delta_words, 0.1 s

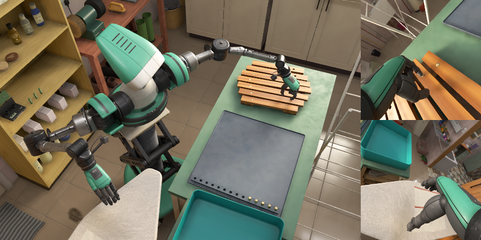R -359 1179 625, 0 100 0, 66 0 -75, 96, tips 15 -12 123, 21 106 124, 4 106 125, -12 107 122, -28 104 102. L 526 1396 1291, -6 100 4, -80 -7 60, 23, tips 15 -19 125, 15 -72 125, 6 -44 74, -10 -40 66, -22 -39 60. Base. Camera 1449, -5 77 63, 100 6 0

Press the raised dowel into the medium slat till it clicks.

R left 2 down 2 near 1 tipaway 0t500500500i500500500m500500500r500500500l500500500 L left 1 down 26 away 4 tipaway 1 tipleft 1 open 2t500500500i500497500m500500500r500500500l500500500 B500500500
